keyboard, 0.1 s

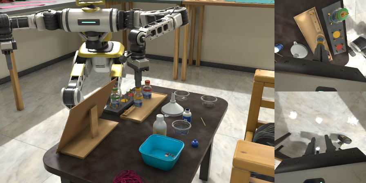R -613 414 1292, -1 100 0, -45 0 90, 30. L 0 467 1177, 1 100 0, -49 0 87, 2. Base. Camera 586, 0 39 92, 100 1 0

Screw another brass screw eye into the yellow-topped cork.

L> f1 e4 x2
